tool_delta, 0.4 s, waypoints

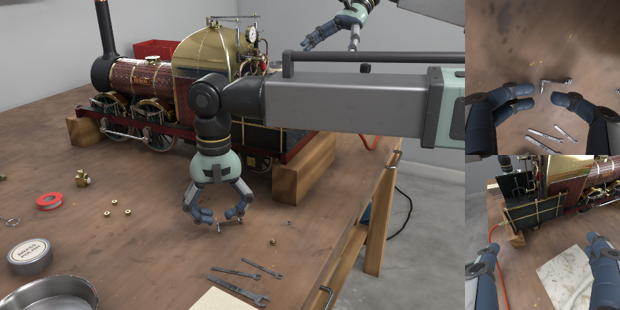R 243 218 1073, -64 59 -48, -61 -2 79, 126, tips 0 -75 146, 12 74 147, -12 74 147. L -44 438 624, 0 100 0, 99 0 11, 21, tips 0 19 129, 12 -18 130, -12 -18 131. Camera 463, -2 44 90, 100 4 0

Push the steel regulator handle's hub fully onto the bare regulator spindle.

R500500500 L499500526500500500501t500500500i500500500m500500500
